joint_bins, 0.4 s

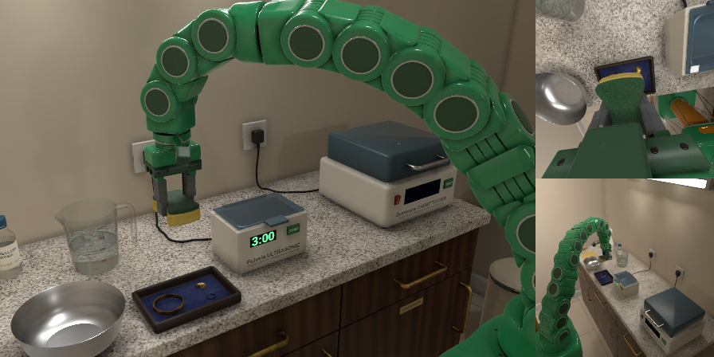R joints -27 13 -9 13 15 29 38, 582 448 209, 1 2 -100, -1 -100 -2, 46. Camera -263 788 628, 77 -51 -38, -55 -84 0

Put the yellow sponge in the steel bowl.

121 141 121 109 127 138 164 116
